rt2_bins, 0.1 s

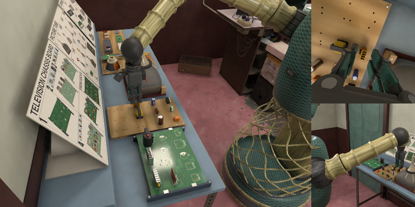R 876 -71 63, 0 1 -100, 10 -100 -1, 34. Camera 913 667 658, -13 -75 -65, -99 16 2

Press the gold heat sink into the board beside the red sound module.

0 128 128 127 128 128 128 178
